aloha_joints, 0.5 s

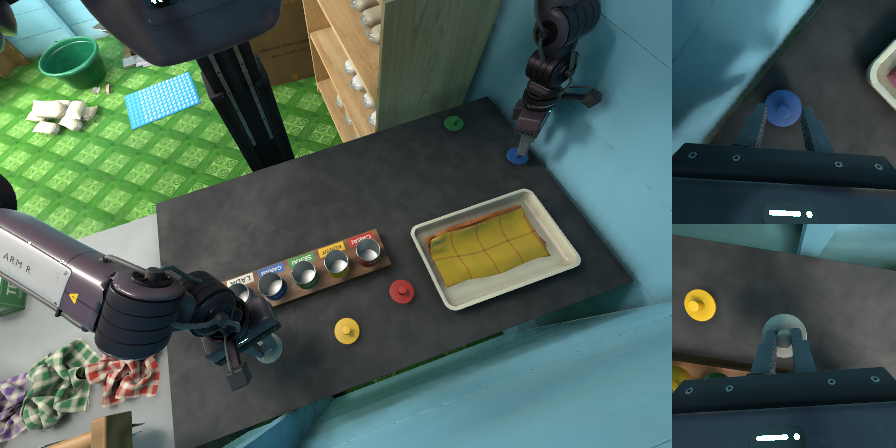R joints 56 32 -71 79 -68 -34 114, 559 -140 109, 25 4 -97, 15 -99 0, 17. L joints 43 86 -85 80 -34 -3 117, 370 605 58, 21 13 -97, 52 -86 0, 39. Torso joints 816. Base. Camera 654 14 693, -41 10 -91, 40 91 -8
[0.743, 1.501, -1.490, 1.405, -0.599, -0.058, 2.040, 0.36, 0.982, 0.564, -1.245, 1.383, -1.190, -0.600, 1.992, 0.15, 0.816, 0.000, 0.000, 0.000]

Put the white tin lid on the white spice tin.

[0.743, 1.500, -1.490, 1.403, -0.600, -0.058, 2.040, 0.36, 0.918, 0.746, -1.243, 1.704, -1.249, -0.632, 2.152, 0.06, 0.816, 0.000, 0.000, 0.000]
